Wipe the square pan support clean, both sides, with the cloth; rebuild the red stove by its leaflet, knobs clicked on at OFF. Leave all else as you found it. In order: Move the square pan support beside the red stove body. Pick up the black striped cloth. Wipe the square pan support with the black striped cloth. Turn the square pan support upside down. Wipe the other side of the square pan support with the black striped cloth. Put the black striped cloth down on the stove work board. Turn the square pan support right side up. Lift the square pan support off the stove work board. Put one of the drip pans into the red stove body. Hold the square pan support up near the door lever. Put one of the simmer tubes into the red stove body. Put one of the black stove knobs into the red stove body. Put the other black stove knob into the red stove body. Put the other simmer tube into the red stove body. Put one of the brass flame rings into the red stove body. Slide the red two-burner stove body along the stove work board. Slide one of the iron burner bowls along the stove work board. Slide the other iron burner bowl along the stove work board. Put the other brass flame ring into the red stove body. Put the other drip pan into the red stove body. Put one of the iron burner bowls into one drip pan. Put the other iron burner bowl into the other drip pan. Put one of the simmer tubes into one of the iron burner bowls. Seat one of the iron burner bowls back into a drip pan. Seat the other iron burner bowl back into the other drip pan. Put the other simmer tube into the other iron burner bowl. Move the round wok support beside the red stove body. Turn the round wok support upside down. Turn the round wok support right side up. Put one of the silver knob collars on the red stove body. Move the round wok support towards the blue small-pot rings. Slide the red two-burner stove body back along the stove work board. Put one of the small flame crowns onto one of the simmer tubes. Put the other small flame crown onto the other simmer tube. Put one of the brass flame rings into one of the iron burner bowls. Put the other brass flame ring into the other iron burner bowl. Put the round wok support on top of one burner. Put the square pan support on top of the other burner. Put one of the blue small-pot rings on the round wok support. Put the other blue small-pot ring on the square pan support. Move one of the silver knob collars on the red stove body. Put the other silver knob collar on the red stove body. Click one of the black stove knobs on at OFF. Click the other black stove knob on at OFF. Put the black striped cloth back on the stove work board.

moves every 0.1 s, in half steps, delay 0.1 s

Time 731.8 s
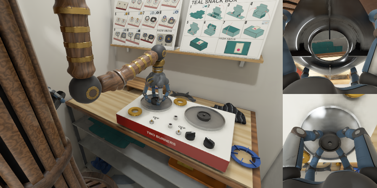C528 R521612434500600500480500598061t500460678i540500678m500540678r460500678e449557361 L359607413512598513401512495195t500626667i627500667m500373668r373500667e321526305

R499502498 Lt494458511
Lt494458511
Lt494458511
Lt494458511
Lt494458511
R499500498t500508497i488499496m500489496r511500496 Lt494458511
Rt500501500i499500500m500499500r501500500 Lt494458511
Rt500499500i501500500m500501500r499500500 Lt494458511
Rt500498500i501500500m500501500r499500500 Lt494458511
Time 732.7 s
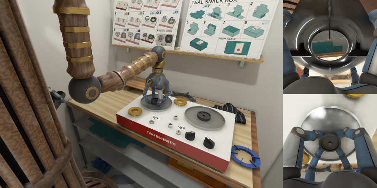C528 R521613434500600500480500598064t500459679i541500679m499542679r458500679e448557361 L359607413512598513401512495195t500626667i627500667m500373668r373500667e321526305

Rt500498500i502500500m500501500r499500500 Lt494458511
Rt500497500i502500500m500502500r498500500 Lt494458511
Rt500494500i508500500m500507500r493500500 Lt494458511
Rt500494500i509500500 Lt494458511
Ri509500500 Lt494458511
Ri507500500 Lt494458511
R500496500 Lt494458511
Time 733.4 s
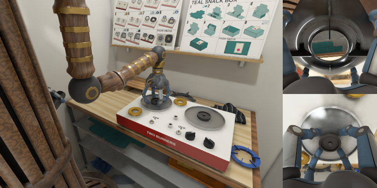C528 R521613434500600500480500598079t500451679i550500679m499549679r451500679e448557361 L359607413512598513401512495195t500626667i627500667m500373668r373500667e321526305

R499490498 Lt494458511
R501482488i498500500 Lt494458511
R505476470i496500500 Lt494458511
R508480467 Lt494458511
R503490480m501499500 Lt494458511
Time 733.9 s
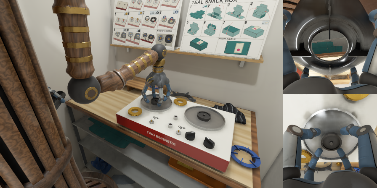C528 R521610431500600500480500598081t500451679i552500679m499551679r450500679e448557360 L359607413512598513401512495195t500626667i627500667m500373668r373500667e321526305

R499498494e509500491 Lt494458511
Rm501495499e514500488 Lt494458511
Rm501493498 Lt494458511
Re512500492 Lt494459511
Rm501492498 Lt494459511i433500513
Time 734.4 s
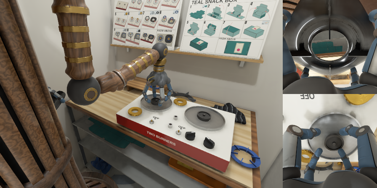C528 R522609429500600500480500598083t500451679i550500679m500554680r450500679e449557358 L359607413512598513401512495195t500626667i627500667m500373668r373500667e321526305

Re512498489 Lt494458511
Rm500491498 Lt494458511
Rm500490498e514498488 Lt494458511
Lt494458511
Rm500489498e514500488 Lt494458511
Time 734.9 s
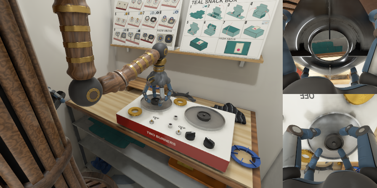C528 R522609430500600500480500598083t500451679i550500679m500553679r450500679e452556355 L359607413512598513401512495195t500626667i627500667m500373668r373500667e321526305

Lt494458511
Rm500488497e514498488 Lt494458511
Re518498486 Lt494458511
Rm501488497 Lt494458511
Rm501487497e514498488 Lt494458511
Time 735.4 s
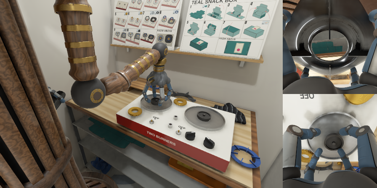C528 R522609430500600501480500598082t500451679i550500679m500552680r450500679e455556352 L359607413512598513401512495195t500626667i627500667m500373668r373500667e321526305

Re517496485 Lt494458511
Rm501486496e518496486 Lt494458511
Re516498487 Lt494458511
Re518498486 Lt494458511
Rm501486496e520496486 Lt494458511
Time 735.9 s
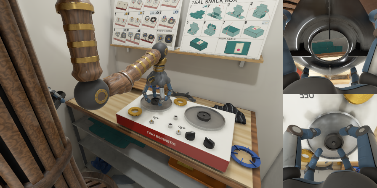C528 R522608430500600501480499598081t500451679i550500679m500552679r450500679e459556348 L359607413512598513401512495195t500626667i627500667m500373668r373500667e321526305

Re520496486 Lt494458511
Rm501485495e520496486 Lt494458511
Re521496485 Lt494458511
Re523494484 Lt494458511
Re525494483 Lt494458511
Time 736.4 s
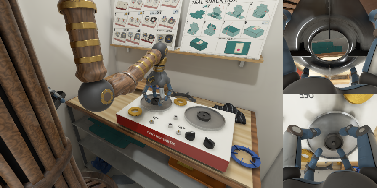C528 R522608430500600501480499598081t500451679i550500679m499551679r450500679e464555344 L359607413512598513401512495195t500626667i627500667m500373668r373500667e321526305

Rm502485495e525492483 Lt494458511
Rm502485496e527492482 Lt494458511
Re528492481 Lt494458511
R500502491498500501500e533492481 Lt494458511
Rm502484496e535490480 Lt494458511
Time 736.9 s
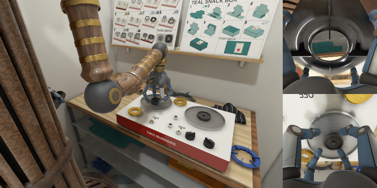C528 R522608430500600501480499598081t500451679i550500679m499551679r450500679e471553340 L359607413512598513401512495195t500626667i627500667m500373668r373500667e321526305

Re535488480 Lt494458511
Rm503483495e536486479 Lt494458511
R499500494m503483495e539484480 Lt494458511
Re541484479 Lt494458511
Rm503483495e542482481 Lt494458511i433499513
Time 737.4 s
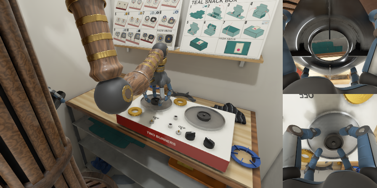C528 R522608430500600501480499598081t500451679i550500679m499551679r450500679e480550335 L359607413512598513401512495195t500626667i627500667m500373668r373500667e321526305

R499500489t500501500i499500500m502488497r501500500e543482478 Lt494458511
R507494461t500506500i493500500m501497499r507500500e534474456 Lt494458511
R517488424t500511500i489500500m501498499r511500500e518468430 Lt494458511
R524488398t500511500i489500500m500496498r511500500e505460412 Lt494458511
R528494383t500511500i488500500m500502497r512500500e497454407 Lt494458511
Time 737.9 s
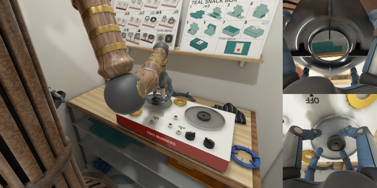C528 R523607424500600502480498598094t500457679i545500679m500571681r456500679e488544325 L359607414512598513401512495195t500626667i627500667m500373668r373500667e321526305

R530498375t500511500i488500500m500506498r512500500e493450407 Lt494458511
R531502372491502500500t500501500i498500499m500491502r502500499e489450413 Lt494458511
R531506376t500500498i497500497m500472507r503500497 Lt494458511
R528510387 Lt494458511
R518506417t500505498i494500498m500483502r506500498e474474457 Lt494458511
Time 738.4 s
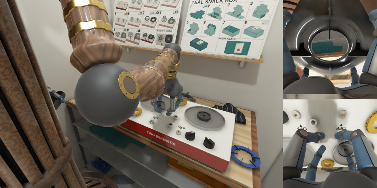C528 R531605394500600503481497598110t500467678i533500677m500596678r468500678e484530299 L359607413512598513401513495195t500626667i627500667m500373668r373500667e321526305

R512506440t500497502i504500503m499500500r496500503e470486473 Lt494458511
R506506463t500500502i501500503m500498499r499500503 Lt494458511
R502506481t500501502i500500502m500494499r500500502 Lt494458511
R501506493t500504500i496500500m500489499r504500500 Lt494458511
Rt500504500i496500500m500488500r504500500 Lt494458511
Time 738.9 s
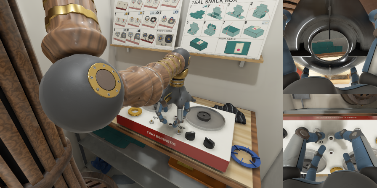C528 R534607379500600500480500598094t500468679i532500679m500582679r468500679e479525292 L359606413512598513401512495195t500626667i627500667m500373668r373500667e321526305

Ri497500500m500488500 Lt494458511
Rm500488500 Lt494458511
Rm500488500 Lt494458511
Rm500488500 Lt494458511
Rm500488500 Lt494458511
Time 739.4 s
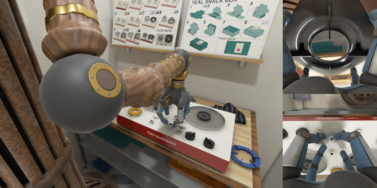C528 R534607378500600500481500598072t500472679i528500679m500564679r472500679e479525292 L359606413512598513401512495195t500626667i627500667m500373668r373500667e321526305

R498498505m500488500 Lt494458511
Rm500488500 Lt494458511
Rm500488500 Lt494458511
Rm500488500 Lt494458511
Rm500488500 Lt494458511
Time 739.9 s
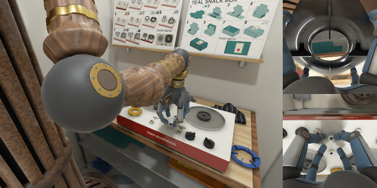C528 R534607379500600500481500598054t500472679i528500679m500546679r472500679e479526292 L359606413512598513401512495195t500626667i627500667m500373668r373500667e321526305

Rm500488500 Lt494458511
Rt500505498i493500497m500493498r507500497 Lt494458511
Rt500518491i475500486m500478488r525500486 Lt494458511
Rt500499500i501500500m500497500r499500500 Lt494458511
Rt500493503i509500504r491500504 Lt494458511
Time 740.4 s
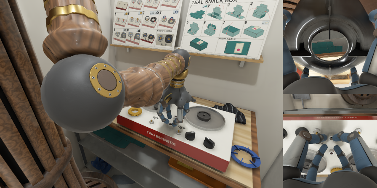C528 R534607379500600500481500598029t500479676i519500675m500527675r481500675e479526292 L359606413512598513401512495195t500626667i627500667m500373668r373500667e321526305

Rm500507506 Lt494458511
Rm500502502 Lt494458511
Lt494458511
R496502502m500499500 Lt494458511
R495508503 Lt494458511
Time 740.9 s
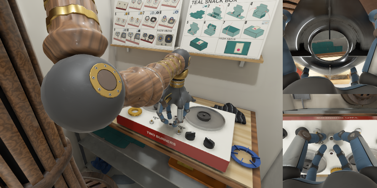C528 R534607379500600500481500598037t500472679i528500678m500528679r472500679e479526292 L359606413512598513401512495195t500626667i627500667m500373668r373500667e321526305

R493514504 Lt494458511
R493522504500502500500 Lt494458511
R492524502 Lt494458511
R496520500 Lt494458511i433500513
R498512501 Lt494458511
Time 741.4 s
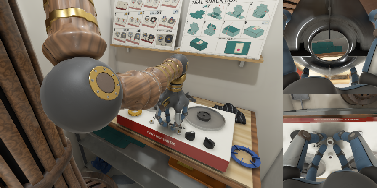C528 R533613379500600500481500598036t500472679i528500678m500528679r472500679e478527293 L359606413512598513401512495195t500626667i627500667m500373668r373500667e321526305

Lt494458511
Lt494458511
Rt500501500i499500500m500499500r501500500 Lt494458511
Rt500505500i496500500m500495500r505500500 Lt494458511
Lt494458511
Rt500505500i496500500m500495500r505500500 Lt494458511
Rt500505500i496500500m500495500r505500500 Lt494458511
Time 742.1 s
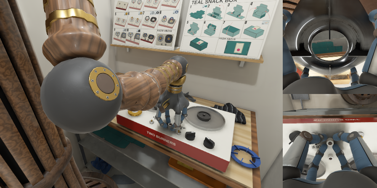C528 R533614379500600500481500598029t500476679i525500679m500524679r476500679e478527293 L359606413512598513401512495195t500626667i627500667m500373668r373500667e321526305

Rt500505500i496500500m500495500r505500500 Lt494458511r563498512
Rt500505500i495500500m500495500r505500500 Lt494458511
Rt500505500i495500500m500495500r505500500 Lt494458511
Rt500500499i495500500m500499500r503500500 Lt494458511
Rt500502499i499500499m500497498r503500499 Lt494458511r563499512
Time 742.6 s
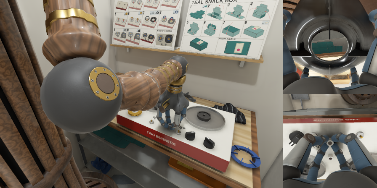C528 R533614379500600500481500598017t500482680i519500679m500519680r482500680e478527293 L359606413512598513401512495195t500626667i627500667m500373668r373500667e321526305

Rt500505497i495500497m500492496r507500496 Lt494458511
Rt500509496i491500494m500488493r511500493 Lt494458511
Rt500509496i488500494m500486493r513500493 Lt494458511
Rm499487493 Lt494458511
Rr512500494 Lt494458511
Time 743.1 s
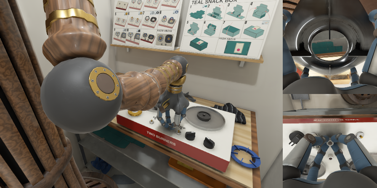C528 R533614379500600500481500598015t500483679i518500678m501518679r483500679e478527293 L359606413512598513401512495195t500626667i627500667m500373668r373500667e321526305

R499494503t500508495 Lt494458511
R502486504 Lt494458511i433499513
R516476510 Lt494458511
R535472516 Lt494458511
R559474524 Lt494458511
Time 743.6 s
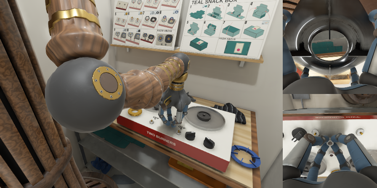C528 R536610380500600500481500598015t500483678i518500678m500518679r483500679e479527293 L359606413512598513401512495195t500626667i627500667m500373667r373500667e321526305

R581476531 Lt494458511
R594480535 Lt494458511
R599484539 Lt494458511
R601486538 Lt494458511
R598488538 Lt494458511
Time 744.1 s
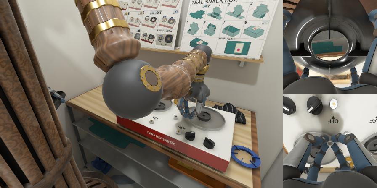C528 R559605389498600500481500598015t500483678i518500678m500518679r483500679e494531305 L359606413512598513401512495195t500626667i627500667m500373667r373500667e321526305

R586490532 Lt494458511
R570496527 Lt494458511
R547500517 Lt494458511
R524502508 Lt494458511
R510500502 Lt494458511m501565512r562499512
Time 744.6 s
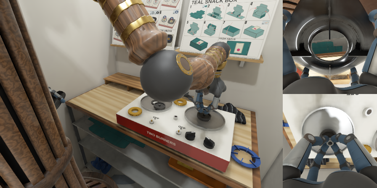C528 R578604396499600500481500598015t500483678i518500678m500518679r483500679e511529317 L359606413512598513401512495195t500626667i627500667m500373667r373500667e321526305

Lt494458511
Lt494458511m501565513r563499512
R498500501 Lt494459511
Lt494459511
R498502501 Lt494458511
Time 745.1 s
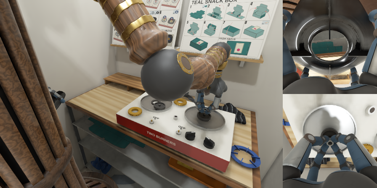C528 R579604396500600500481500598015t500483678i518500678m500518679r483500679e511529317 L359606413512598513401512495195t500626667i627500667m500373667r373500667e321526305

R498506501 Lt494458511
R500512500 Lt494458511
R499516498501500497500 Lt494459511
R497518499 Lt494459511
R498516501 Lt494458511
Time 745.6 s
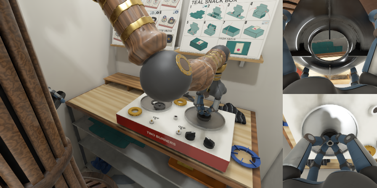C528 R579608396500600500481500598015t500483678i518500678m500518679r483500679e511529318 L359606413512598513401512495195t500626667i627500667m500373667r373500667e321526305

R500510500 Lt494458511
R500506500 Lt494459511
R498502501 Lt494459511
Lt494458511
Lt494458511
Lt494459511
Rt500506497i490500495m499489495r510499494 Lt494459511
Rt500503499i496500498m500496498r504500498 Lt494459511
Rt500499500i501500500m500501500r499500500 Lt494458511
Rr499500500 Lt494458511
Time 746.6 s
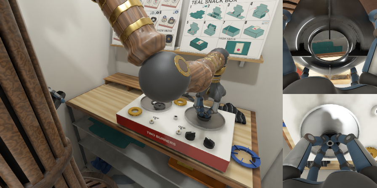C528 R580610396501600500481500598017t500482679i519500679m500519679r482500679e510530318 L359606413512598513401512495195t500626667i627500667m500373667r373500667e321526305

Rt500498500i502500500m500502500r498500500 Lt494459511
Rt500498500i502500500m500502500r498500500 Lt494459511
Rt500495500i505500500m500505500r495500500 Lt494459511
Rt500492500i506500500m500507500r492500500 Lt494458511
Rt500492500m500508500r491500500 Lt494458511
Rt500492501i506500501m500508501r491500501 Lt494459511m500565513
Ri507500502m500508502r491500502 Lt494459511r563500512
